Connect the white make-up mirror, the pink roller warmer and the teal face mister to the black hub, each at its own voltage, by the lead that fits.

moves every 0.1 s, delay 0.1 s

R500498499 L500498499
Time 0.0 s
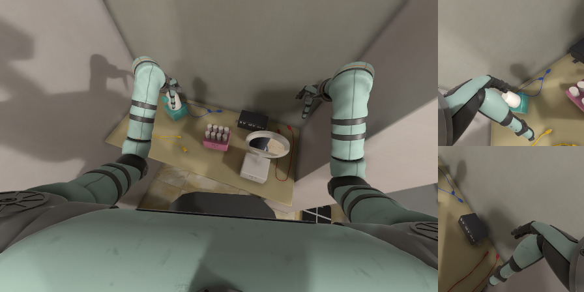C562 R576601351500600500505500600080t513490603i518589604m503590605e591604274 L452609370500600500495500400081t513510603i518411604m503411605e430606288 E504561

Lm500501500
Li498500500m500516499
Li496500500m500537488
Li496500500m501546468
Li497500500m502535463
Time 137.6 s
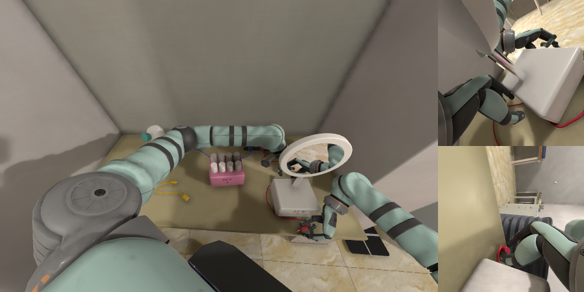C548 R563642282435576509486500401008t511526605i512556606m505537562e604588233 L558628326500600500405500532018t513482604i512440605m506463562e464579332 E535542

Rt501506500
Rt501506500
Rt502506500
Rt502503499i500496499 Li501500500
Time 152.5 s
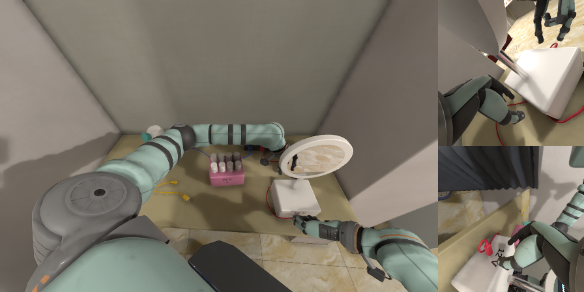C548 R557624286502576566400500503018t513518605i513561605m505537562e607600193 L556624327500600501406500534018t513482604i513439606m506463562e461576334 E535542

L471472505502513499500
L466473503503516500500
L465477501503518499500
L466482499502519499500
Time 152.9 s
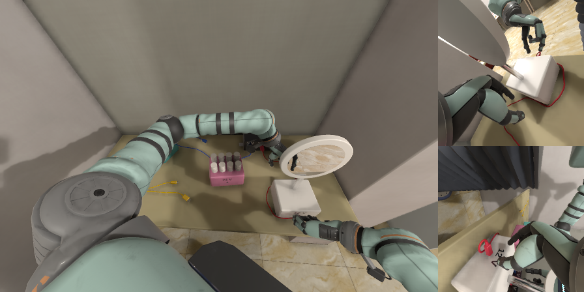C548 R557624286502576566400500503018t513518605i513561605m505537562e607600193 L543613329502600505415499553018t513482604i513439606m506463562e450569337 E535542

L467485497502518499500
L468488496503518499500
L468491495503519499500
L468492494502519498500
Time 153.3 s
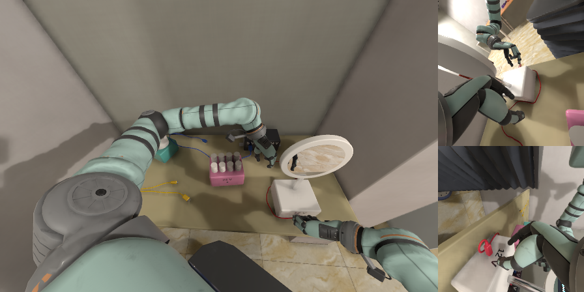C548 R557624286502576566400500503018t513518605i513561605m505537562e607600193 L529607328507599509433498574018t513482604i513439606m506463562e439566337 E535542

L469494493501518498500
L469496493502518498500
L469497492502518498500
L469498491501519497500
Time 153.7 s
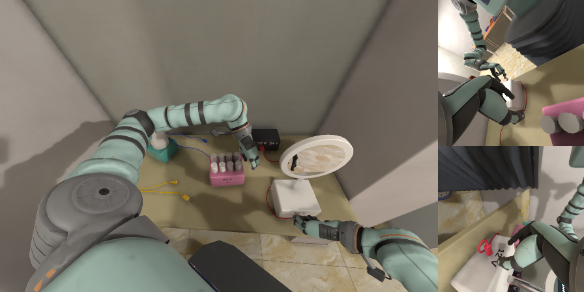C548 R557624286502576565400500503018t513518605i513561605m505537562e607600193 L516605325513599510456497590018t513482604i513439606m506463562e429564335 E535542

L469500491500519497500
L469502491500518497500
L469504490501518497500
L469505489500518497500
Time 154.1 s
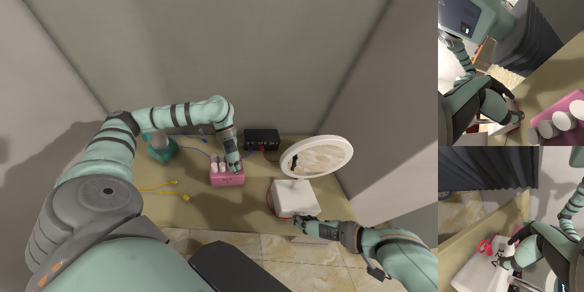C548 R557624286502576565400500503018t513518605i513561605m505537562e607600193 L502606321521598506482497598018t513482604i513439606m506463562e419562331 E535542

L469506489500518498500
L469507488500519498500
R500499499 L469509488499519497500
L468511488498518497500
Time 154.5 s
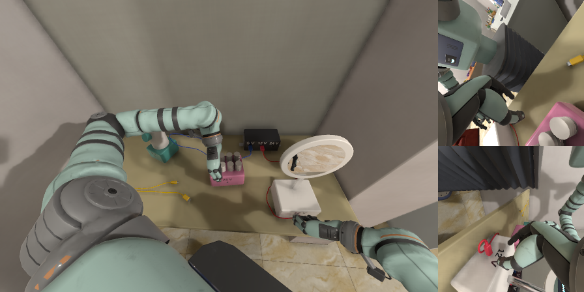C548 R557624286502576565400500503018t513518605i513561605m505537562e607600193 L489609316526596500510497599018t513482604i513439606m506463562e411561326 E535542

L467513489498518497500
L466515489498518497500
L465517489498518498500
L462521491498518498500
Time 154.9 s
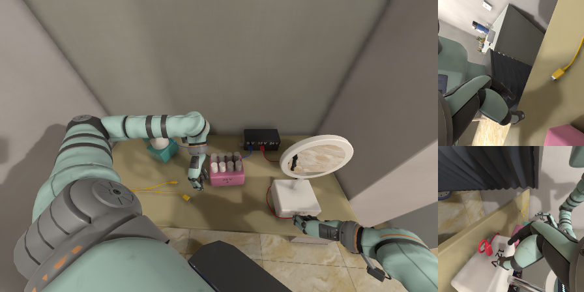C548 R557624286502576565400500503018t513518605i513561605m505537562e607600193 L476615312530595490534499594018t513482604i513439606m506463562e405559322 E535542

L462524495498516498500
L468522500499512499500
L477518504499507500500
L486512505500503501500
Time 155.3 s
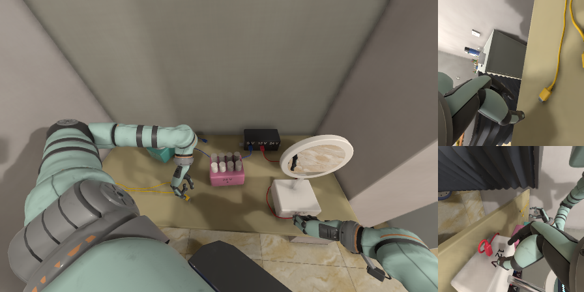C548 R557624286502576565400500503018t513518605i513561605m505537562e607600193 L459626310530593480556500583018t513482604i513439606m506463562e398559316 E535542

L493506503
L497502501
hold
L500498499
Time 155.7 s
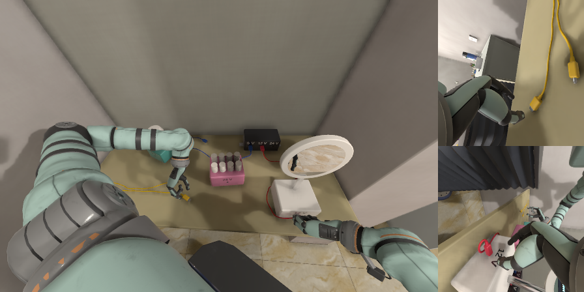C548 R557624286502576565400500503018t513518605i513561605m505537562e607600193 L456629312529594480557500582018t513482604i513439606m506463562e397559315 E535542

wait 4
L501498499
hold
hold
hold
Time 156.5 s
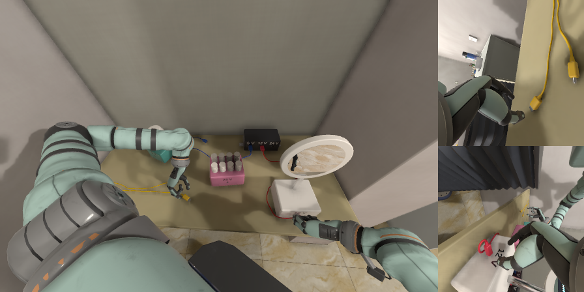C548 R557624286502576565400500503018t513518605i513561605m505537562e607600193 L457629312529594480557500582018t513482604i513439606m506463562e398559316 E535542

L500505499500500499500
L499512499
L498518500
L498523501
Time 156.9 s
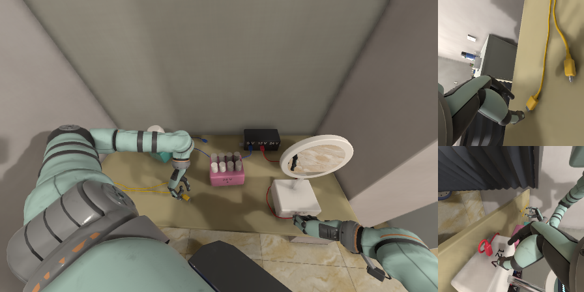C548 R557624286502576565400500503018t513518605i513561605m505537562e607600193 L456634312530593479557500582018t513482604i513439606m506463562e398563315 E535542

L499520500
L500514499
L500508499
L500503499
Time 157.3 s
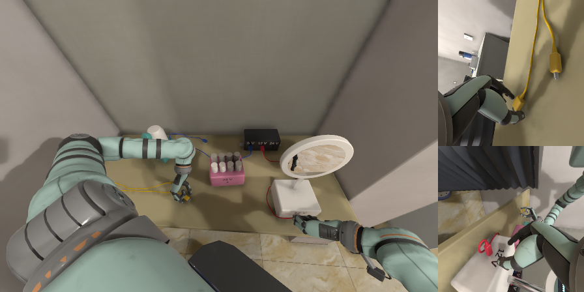C548 R557624286502576565400500503018t513518605i513561605m505537562e607600193 L456641312530593479557500582018t513482604i513439606m506463562e399569314 E535542

L500501499
hold
hold
Lt500494500i500507500
Lt500489500i501511500
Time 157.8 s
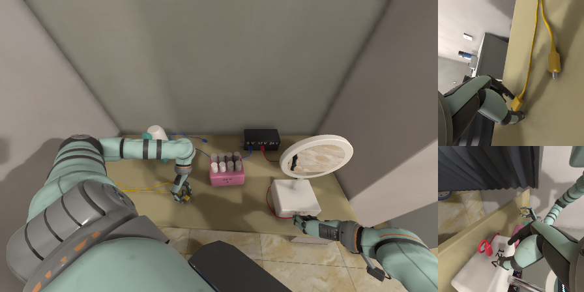C548 R557624287502576565400500503018t513518605i513561605m505537562e607600193 L456641313529593479557500582018t512482604i512440606m506463562e399569315 E535542

Lt501496499i501506499
Lt501490498i502514497m500500498
Lt501486496i503519494m500500497
Lt501486496i503518495
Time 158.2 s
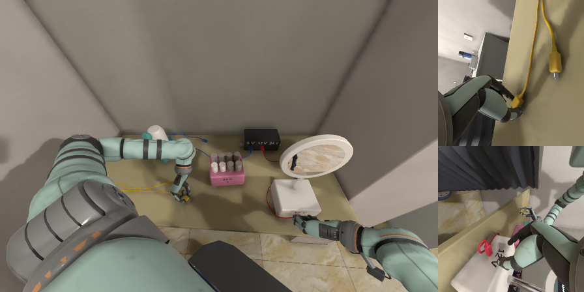C548 R557624287502576566400500503018t513518605i513561605m505537562e607600194 L456642312529593479557501582006t513473604i513446605m506463560e399569315 E535542

Lm500500497
hold
Lm500500497
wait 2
L502494499t502480492i504524490m500500498
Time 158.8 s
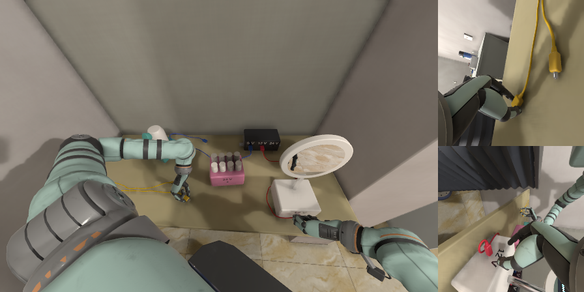C548 R557624287502576566400500503018t513518605i513561605m505537562e607600194 L456641312529593479557500582005t513472604i513446606m506463556e399569315 E535542

L504487497500500500500t504470485i507533482m500500498
L510479496500498500500t504472486i505530484m500500498
L516475494500494499500t503479491i502523489m500500498
L523481493500489499500t503485494i502517493
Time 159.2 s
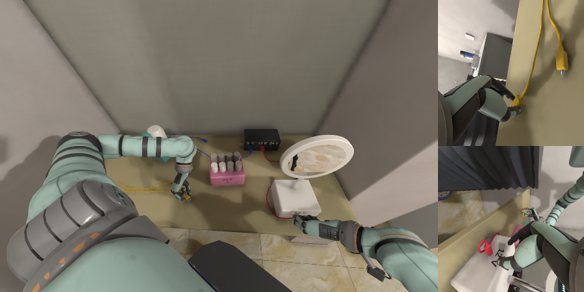C548 R557624286502576565400500503018t513518605i513561605m505537562e607600193 L459635311530593480555500584004t512472604i513448605m506463554e399565316 E535542

L528491493500485500500t504482493i503520492m500499499
L529496493500482500500t504478491i503522490
L530496492500482500500t504475489i503525488
L530496492500482499500t505471486i501529484
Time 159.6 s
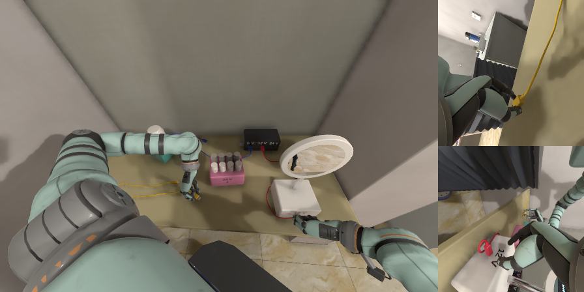C548 R557624286502576565400500503018t513518605i513561605m505537562e607600193 L472632309534593488534500594005t512472604i517448606m506462553e402569317 E535542

L530496492500482499500t506468484i504532482
L530496492500482499500i506531482
L530496492500482499500i506531483
L530496492500482500500t504470485i506530484
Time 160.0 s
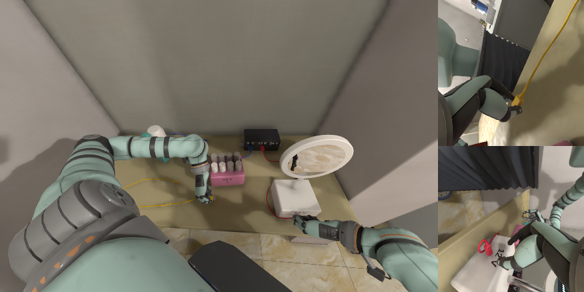C548 R557624286502576565400500503018t513518605i513561605m505537562e607600193 L484631306536593496510500599005t514472604i513448605m506462553e404573318 E535542

L530496492500482500500t504471486i506529485
L530496493500482499500t504472487i506528486
L529496494500482499500t503473487i505527486
L527496497501482500500i505526487
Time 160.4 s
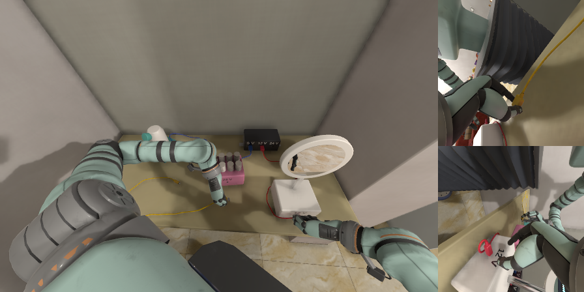C548 R557624286502576565400500503018t513518605i513561605m505537562e607600193 L499629304535593507479500598005t515472604i513448605m506462553e411581319 E535542

L525497500501482500500t502474487e512515500
L523497502500482499500t502474488
L522497503500482499500
L522498503501482500500t503473487i505527486
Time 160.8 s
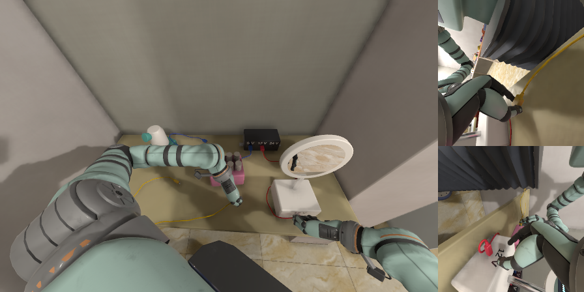C548 R557624286502576565400500503018t513518605i513561605m505537562e607600193 L510628305532593517453500588005t514472604i513448605m506462553e416586320 E535542

L523498504501482500500
L523497504500482499500
L523497503500482499500
L522497504500482500500
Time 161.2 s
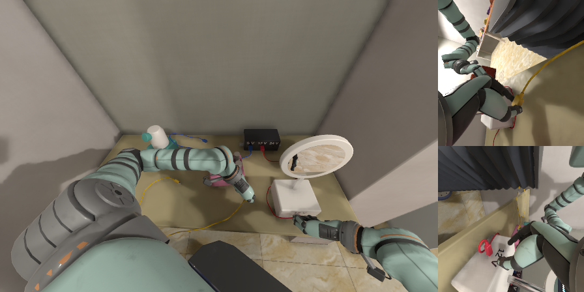C548 R557624286502576565400500503018t513518605i513561605m505537562e607600193 L520628307526593525431500572005t514472604i513448605m506462553e424592320 E535542

L521497507500482500500
L518498518500482499500
L513498529501482499500e512508498
L510498536501482500500e511505499
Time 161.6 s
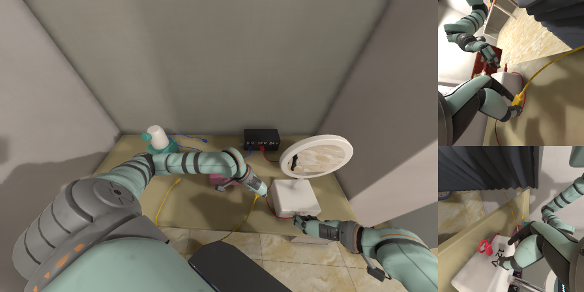C548 R557624286502576565400500503018t513518605i513561605m505537562e607600193 L528628312519593530415500553005t515472604i513448605m506462553e430596320 E535542

L509499540500482500500
L511499540500483500500
L514500539501484500500
L522502534501488500500
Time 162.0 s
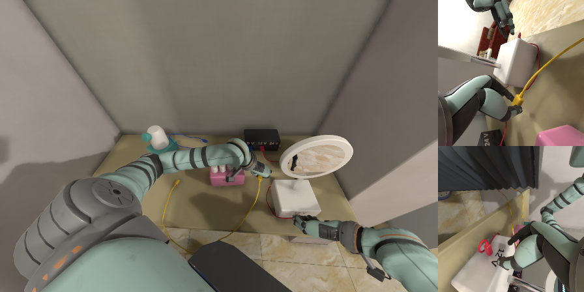C548 R557624286502576565400500503018t513518605i513561605m505537562e607600193 L534628332509594534403500525005t515472604i513448605m506462553e437597321 E535542

L530504528501492500500
L534505525501494500500
L534505524501495500500
L531505522501495499500t501473487
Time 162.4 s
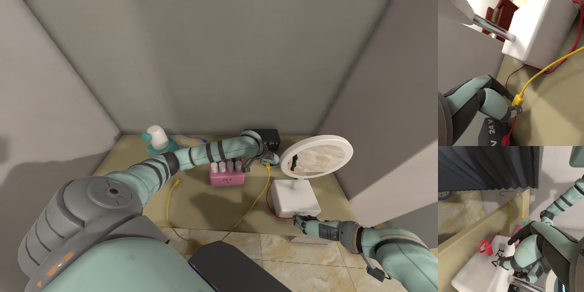C548 R557624286502576565400500503018t513518605i513561605m505537562e607600193 L547631345504593535401499513005t515472604i513448605m506462553e453597323 E535542

L528504519501496499500
L520502514501497500500
L512501509500498500500
L506499505t503476489i505525488
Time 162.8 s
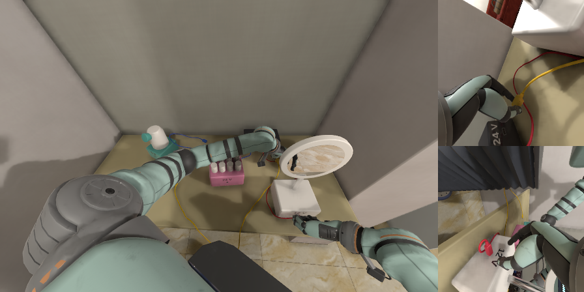C548 R557624286502576565400500503018t513518605i513561605m505537562e607600193 L557633352502593536400499507005t513472604i513448605m506462553e462596323 E535542

Lt501483494i503518493m500500499
Lt501488496i502512496
hold
L499499499
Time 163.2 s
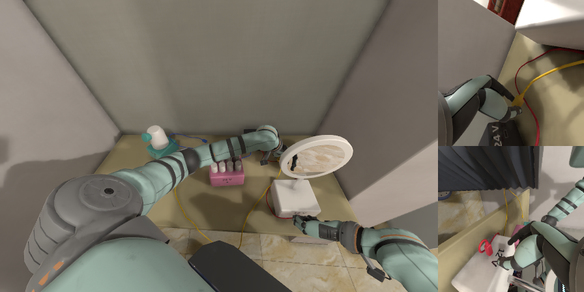C548 R557624286502576565400500503018t513518605i513561605m505537562e607600193 L559633353502593536400500507006t513473604i513448605m506462552e464595323 E535542

Lt501486495i502514495m500500501
L498499499t501485495
L498499500i502515495
hold
hold
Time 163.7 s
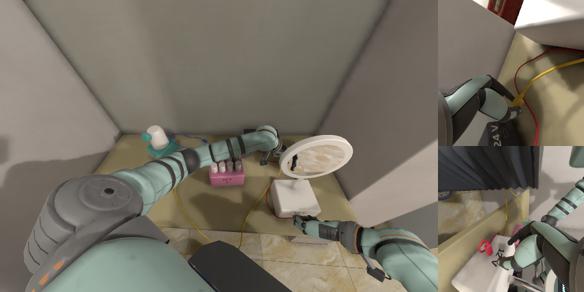C548 R557624286502576566400500503018t513518605i513561605m505537562e607600193 L558633354502593536400500507006t513473604i513448605m506462553e464595323 E535542

hold
L498498502500500499500
L497498506
L496499512500501499500
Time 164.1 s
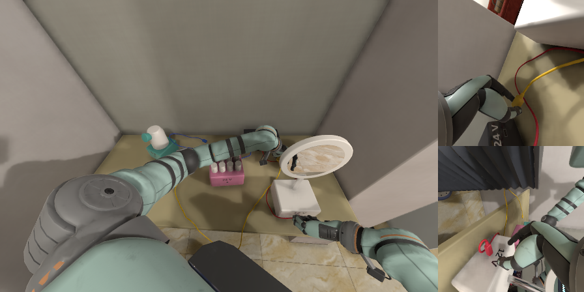C548 R557624286502576566400500503018t513518605i513561605m505537562e607600193 L558633354503593536400500507006t513473604i513447605m506462553e463595323 E535542

L495499517500501498500
L494498518500501498500
L495498517500501498500
L497498513
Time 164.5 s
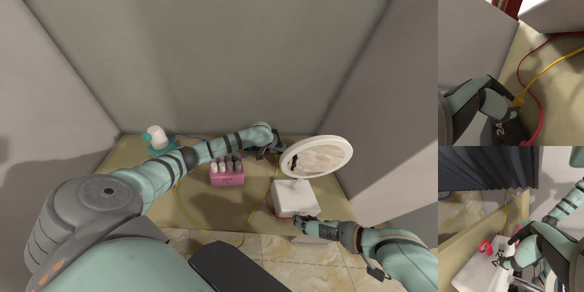C548 R557624286502576565400500503018t513518605i513561605m505537562e607600193 L556633361505593536400502508006t513473604i513447605m506462553e462594324 E535542

L499498508
L500498504
L500498502
hold
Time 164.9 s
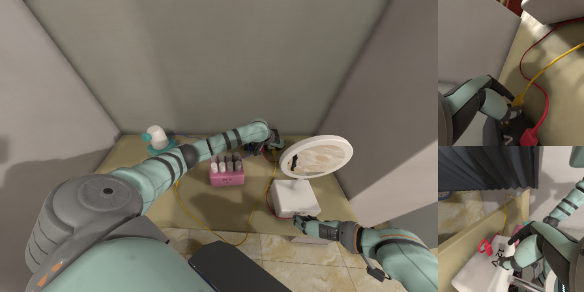C548 R557624286502576565400500503018t513518605i513561605m505537562e607600193 L556633366506593535400503509006t513473604i513447605m506462553e463592325 E535542

hold
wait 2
L499499501499500499500
L498499503
L498499503500500499500
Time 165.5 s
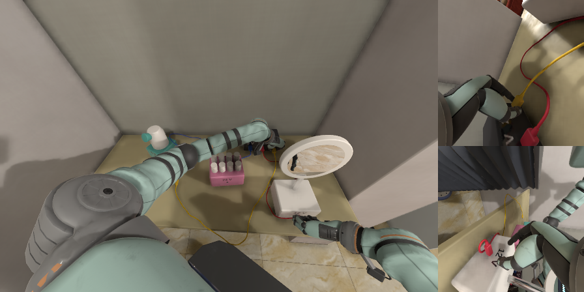C548 R557624286502576566400500503018t513518605i513561605m505537562e607600193 L556633366507594535400504509006t513473604i513447605m506462553e463592325 E535542

L499498502
L500498502
L500498503
L500498504
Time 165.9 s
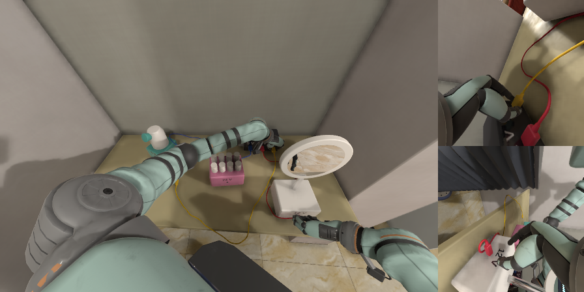C548 R557624286502576565400500503018t513518605i513561605m505537562e607600193 L556633367507593535400505509006t513473604i513448605m506462553e463592325 E535542

L500499505t502482493i504518493
L499499505t501478491i504522491
L499499506t501475489i504525488
Lt501473487i503528486
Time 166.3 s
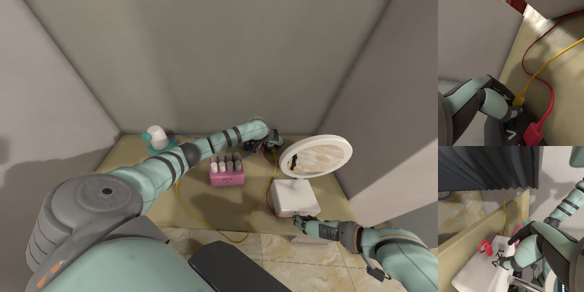C548 R557624287502575566400500503018t513518605i513561605m505537562e607600193 L556633369508593535401505509005t516472604i515448606m506462553e465591326 E535542

L499500503500499500500t501470484i505531483
Lt501469484i506532482
Lt500470484
hold
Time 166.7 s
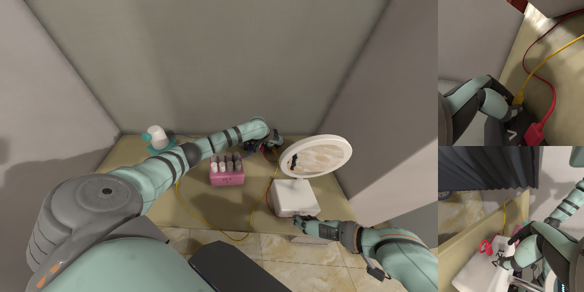C548 R557624287502575566400500503018t513518605i513561605m505537562e607600194 L556633370507594535400505508004t517471603i513448605m506462553e465591326 E535542

L497499503500500500500
L497499504500502500500t499471485i506531483
L497499505500504500500
L497499506500504500500
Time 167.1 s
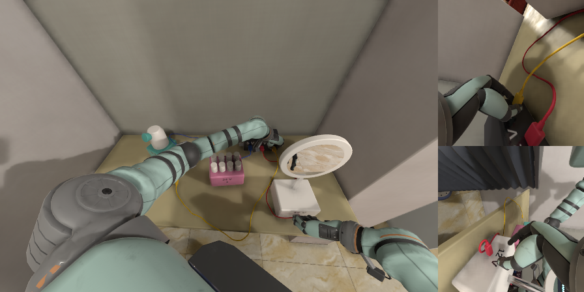C548 R557624287502575566400500503018t513518605i513561605m505537562e607600194 L556633370509594534401505512004t517471603i514448605m506462553e465591327 E535542

L497499506501504500500
L498500506501503500500t497472486
L498500507500502500500
hold
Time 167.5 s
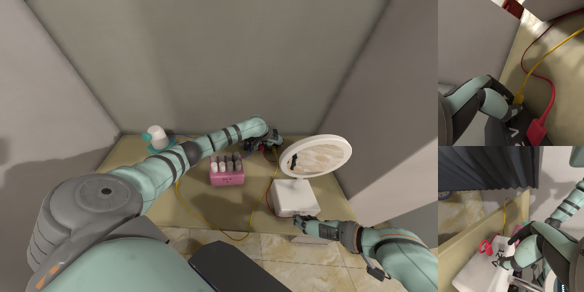C548 R557624287502575566400500503018t513518605i513561605m505537562e607600194 L556633371510594533402505517004t518471603i514448605m506462553e466590327 E535542

hold
L497500507501502499500
L497500508501504499500
L497500508500505500500t499472486
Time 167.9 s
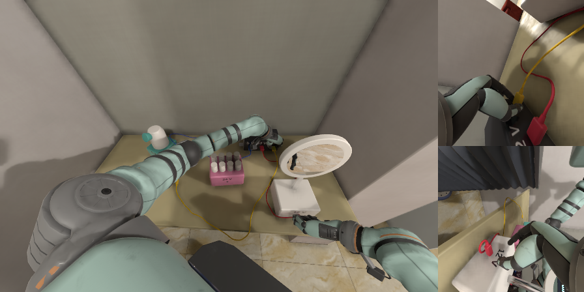C548 R557624287502575566400500503018t513518605i513561605m505537562e607600194 L556633371512594533402505520004t518471603i514448605m506462553e466590328 E535542

L498500507500505500500
L498500506501504500500
L497500506
hold
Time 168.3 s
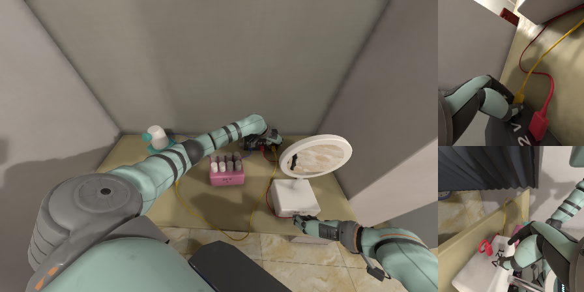C548 R557624287502575566400500503018t513518605i513561605m505537562e607600194 L556633372514594533404505527003t520471603i514448605m506462553e467589328 E535542

L497500506500500500500
hold
hold
L497500503500497500500
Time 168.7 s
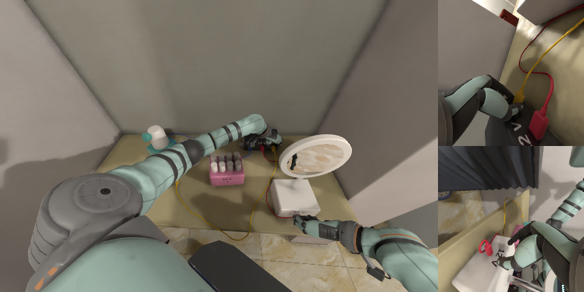C548 R557624287502575566400500503018t513518605i513561605m505537562e607600194 L556633372514594532404505527003t520470603i514447605m506462553e467589328 E535542

L497500501500495500500
L497500499501495500500
L497499498501495500500
hold
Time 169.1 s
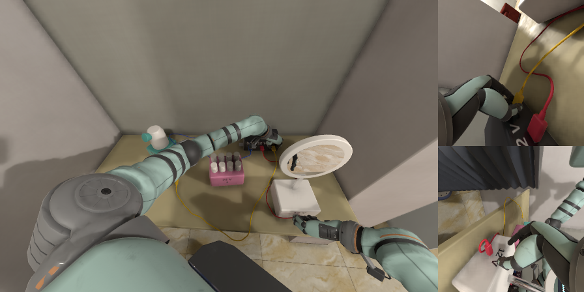C548 R557624286502576566400500503018t513518605i513561605m505537562e607600193 L556633370511593534402505520004t517470603i513447605m506462553e465590327 E535542

hold
hold
L498499500t499486494i503518493
L499499500t501500500i500501500
Lt500501500i500499500
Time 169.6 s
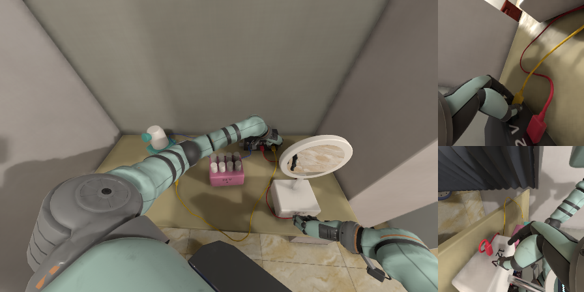C548 R557624286502576566400500503018t513518605i513561605m505537562e606600193 L556633370511593534402505520004t517471603i514447606m506462553e465590327 E535542

Lt500501500i499499500
Lt500501500i500499500
L499498499t500502500i500498500
L499496498500501500500t498509500i500494499m500501504
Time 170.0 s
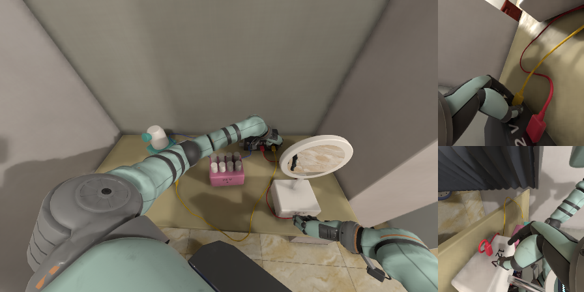C548 R557624286502576565400500503018t513518605i513561605m505537562e607600193 L556633370511593534402505520008t517473603i513443606m506462553e465590327 E535542

L499493498t497509501m500500505
L499488497500499500500t497506501i500497500m499500505
L500482495500498501500t497503501m499500505
L501478492500494502500m500501504
